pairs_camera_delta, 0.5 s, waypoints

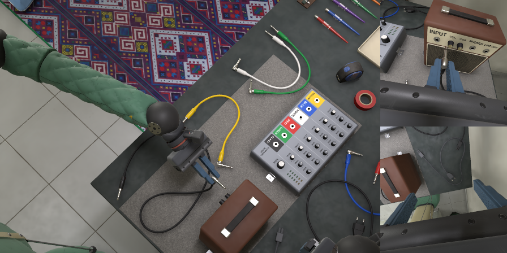R 287 304 1086, -1 35 94, 73 65 -23, 110. L 58 133 1360, 62 73 27, -69 68 -26, 12. Camera 2224, 1 -35 -94

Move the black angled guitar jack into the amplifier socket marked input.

R: position x=+0 y=+1 z=+0 rotation rx=+0.0 ry=+0.1 rz=+0.0 | L: position x=+24 y=-5 z=+8 rotation rx=+0.3 ry=+0.0 rz=-0.1 grip=-12
